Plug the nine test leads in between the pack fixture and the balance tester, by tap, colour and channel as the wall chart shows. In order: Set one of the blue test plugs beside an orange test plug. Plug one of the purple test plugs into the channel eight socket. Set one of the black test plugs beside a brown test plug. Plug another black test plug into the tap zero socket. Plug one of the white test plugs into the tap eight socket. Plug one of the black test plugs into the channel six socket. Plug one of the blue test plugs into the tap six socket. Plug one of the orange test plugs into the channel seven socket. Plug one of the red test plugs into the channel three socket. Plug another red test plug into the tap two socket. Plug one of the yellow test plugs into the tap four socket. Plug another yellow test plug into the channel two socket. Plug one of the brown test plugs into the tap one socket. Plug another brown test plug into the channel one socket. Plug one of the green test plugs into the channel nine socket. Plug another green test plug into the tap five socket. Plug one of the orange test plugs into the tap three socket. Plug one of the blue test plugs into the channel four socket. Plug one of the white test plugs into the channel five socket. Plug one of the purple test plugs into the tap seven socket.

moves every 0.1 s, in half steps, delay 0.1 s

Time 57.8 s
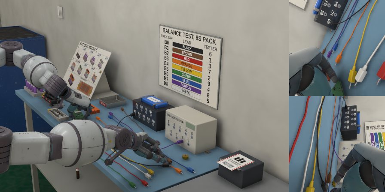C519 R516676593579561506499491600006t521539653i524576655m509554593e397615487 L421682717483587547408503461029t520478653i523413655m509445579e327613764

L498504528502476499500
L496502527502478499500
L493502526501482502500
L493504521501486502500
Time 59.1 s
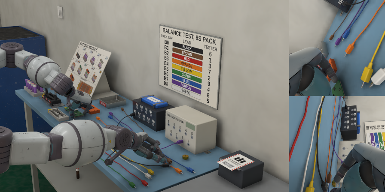C519 R516676593579561506499491600006t521539653i524576655m509554593e397615487 L419682725475586543417503445029t521478653i522412654m509445583e327615764

Lt499494499
Lt499496500i500504500m500500501
L499502503t500499500i500501500m500500499
Lt501500500i500499500
Lt500501500
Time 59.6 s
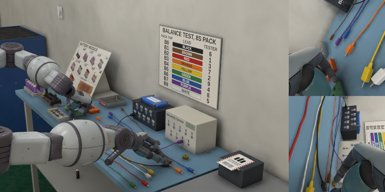C519 R516676593579561506499491600006t521539653i524576655m509554593e397615487 L418682725475586544417503445031t521480653i522411655m509445583e327615764

Lt500501500i500499500
L500502500t500501500i500499500
Lt501504500i500497500
Lt501505500i500496500
Lt501505500
Lt501504500
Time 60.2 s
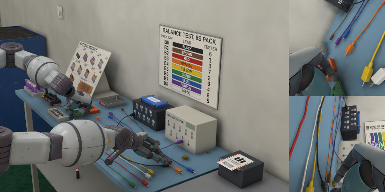C519 R516676593579561506499491600006t521539653i524576655m509554593e397615487 L418682725475586543417503445038t520484653i522406655m509445583e327615764

hold
L500500500
L500496500
L501488497
L503478496t501498500i500498500m500500502
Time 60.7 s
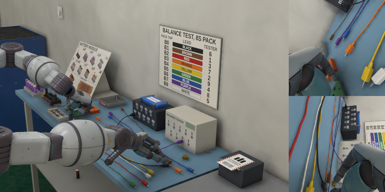C519 R516676593579561506499491600006t521539653i524576655m509554593e397615487 L419681724475586543417503445040t521486653i522406655m509445583e327615764

L506466490t500496500i499498500m500501505
L509462487t500495500i499498500m500500507
L512464483m500500506e514478488
L512472483i500499500m500500504e514480488
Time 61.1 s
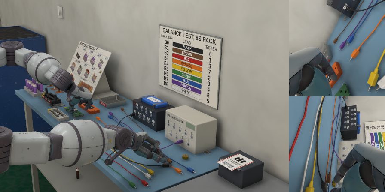C519 R516676593579561506499491600006t521539653i524576655m509554593e397615487 L421673721475586544417503445036t521481653i521404655m509446591e329611763

L508484489
L503496496m500500501
Lm500500501
hold
L501498497t500498500i500502500
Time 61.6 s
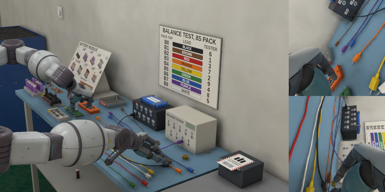C519 R516676593579561506499491600006t521539653i524576655m509554593e397615487 L421672721475586544417503445036t521481653i521403655m509446593e330610762

L502494486504500500500t500495500i500506500e513482489
L504490471511498504500t500492500i501509500e534462470
L507488447519498511500t500490500i501510500e562438440
L512492429527498513500t500490500i501511500e587420405
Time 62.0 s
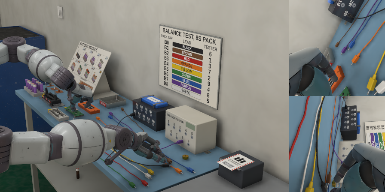C519 R516675594579561506499491600006t521539653i524576655m509554593e397615487 L422670713471581551417505444022t521472653i522414655m509446593e337603755

L513498420532498515500t500490500i501511500e596418383
L513506422532498515500t500491500i501505500e591428370
L513514431527498513500t500497500i501505500e577446377
L508522445521498512500t500497500e558468397
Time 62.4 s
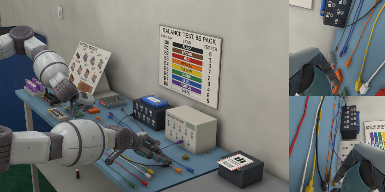C519 R516676593579561506499491600006t521539653i524576655m509554593e397614488 L424671700463566566417508445009t521463653i524421655m509446593e355588730

L506520463t500500499i500502500e536494437
L502520481504500503500t500495499i500505499m500500498e518510473
L500510496t500498500i499500500m500499500e505504493
Lt500498500i500503499e502504499
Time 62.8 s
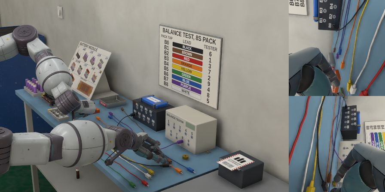C519 R516676593579561506499491600006t521539653i524576655m509554593e397615487 L425674695460561569417509445004t522460652i524426655m509446592e361587721

Lt500495499i501506498m500500497
Lt500500501i500498500m500500501
R503502501 L502502499
R507508501500498500500 L502516499
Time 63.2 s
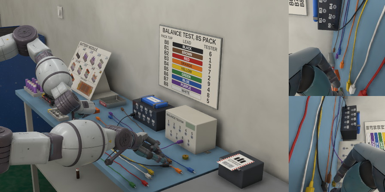C519 R516676593579561506499491600006t521539653i524576655m509554593e397615488 L425674695461561569417509445004t522459653i524425654m509445592e361588721

R512516501500496500500 L502528499500502500500t500501500
R510524502 L500532500
R504526500 L500528500
R499522498 L500522500
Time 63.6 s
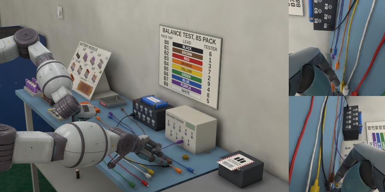C519 R518680594579561508497491600006t521539653i524576655m509554593e399614489 L425680695461561569417509445005t521460653i524424654m509445593e362592721

R497518499 L500518500e503524505
R500514500 L500516500
R500514500 L500514500
hold
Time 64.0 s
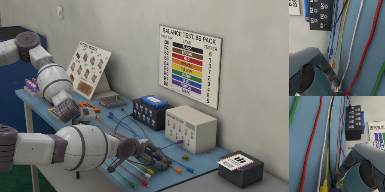C519 R518683594579561508497491600005t519540653i524576655m509554593e399615490 L425683695461561569417509445005t519460653i524424654m509445593e362595721

R500508500t503500500
Ri500500499 Lt503501500
Rt504500500
Lt504501501i500500501
R498504501t505500500 Lt503500500
Lt503495499i501504499m500501498
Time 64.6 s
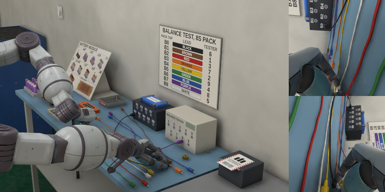C519 R518683594579561508497491600006t519540653i524577655m509554593e399615490 L425683694461561569417509445005t519460653i524424655m509445593e362596721

R496506500t504501500 Lt503492498i501509497m500501496
Rt503505499i501496499m500500498 Lt502494499i501506498
Rt503510498i501492498m500499496 Lt502497500i501503499m500500496
Rt503512497i501490497 L500506500t501503501i500498500m500500496
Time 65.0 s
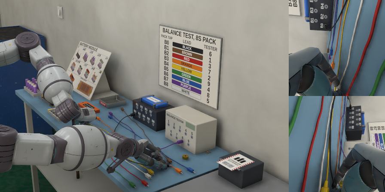C519 R517683594579561508497491600000t520544652i524574654m509554590e399615489 L425683695461561569417509445000t520455652i524426654m509446588e362596721

Ri501492498m500500496 Lm500500498
Rt501501500i500498500m500500496 Lm500500501
Rt501499500i500499500m500500496 Lt502502501m500500503
Rt501502500i500497499m500500496 Lt502498500i500503500
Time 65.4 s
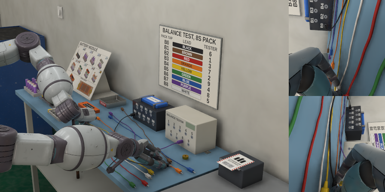C519 R517683594579561508497491600000t520544652i524573654m509554586e399615489 L425683695461561569417509445001t520457652i524425654m509446588e362596721

Rt502509498i501491497 Lt503491498i502509498m500500499
Rt503517495i503484494m500501497 Lt504484495i503516495m500500496
Rt503516494i503483494m500501497 Lt503483494i503519493
Rt503516494i503482493m500501497 Li503520493m500500496
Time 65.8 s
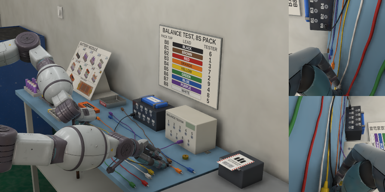C519 R517683594579561508497491600000t520546652i524573654m509555582e399615489 L425683695462561569417510445000t520453652i524426654m509446586e362596721

R499506498i503482494m500501497 Lm500500496
L500502500i503519493m500500496
R500500500 L500490500m500500496
R499490503 L504468496498502501500
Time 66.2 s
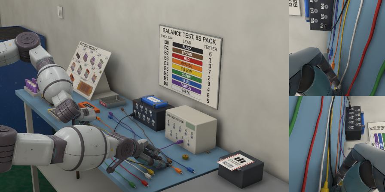C519 R517683594579561508497491600000t520546652i524572654m509556579e399615489 L425683695461561569417509446000t520453652i524427654m509446581e362595722

R495474512498496501500 L515438490498508501500t503487496i503515495m500499498e490456498
R491462522500492500500t502510497i502489496 L525420483500518500500t502493498i502509497m500498498e487440496
R490462530500490500500t502505499i501494498m500500499 L531424478500528500500t501495499i501507498e485440496
R492472533500488500500 L539442476500534500500e486452498
